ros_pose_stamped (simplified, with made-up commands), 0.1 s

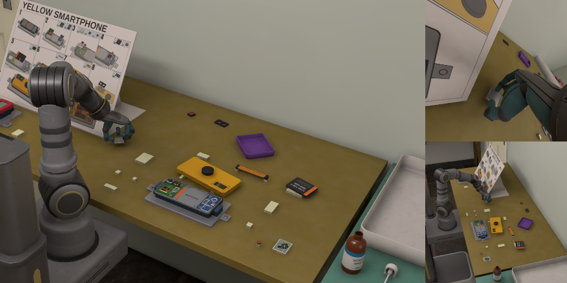R 399 98 13, 0 0 -100, 70 -72 0, 13, tips 14 21 91, 15 56 92, 6 37 53. Base. Camera -825 -854 991, 75 40 -53, 50 -87 6
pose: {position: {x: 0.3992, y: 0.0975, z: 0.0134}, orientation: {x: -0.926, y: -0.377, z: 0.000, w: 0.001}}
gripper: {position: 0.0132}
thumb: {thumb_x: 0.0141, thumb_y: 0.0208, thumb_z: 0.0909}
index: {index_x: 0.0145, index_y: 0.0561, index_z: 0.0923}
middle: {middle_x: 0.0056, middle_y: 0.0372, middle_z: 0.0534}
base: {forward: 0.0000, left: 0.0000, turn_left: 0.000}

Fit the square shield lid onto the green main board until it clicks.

pose: {position: {x: 0.4121, y: 0.0757, z: 0.0332}, orientation: {x: -0.890, y: -0.456, z: 0.000, w: 0.000}}
gripper: {position: 0.0000}
thumb: {thumb_x: 0.0140, thumb_y: 0.0242, thumb_z: 0.0889}
index: {index_x: 0.0155, index_y: 0.0496, index_z: 0.0899}
middle: {middle_x: 0.0056, middle_y: 0.0373, middle_z: 0.0533}
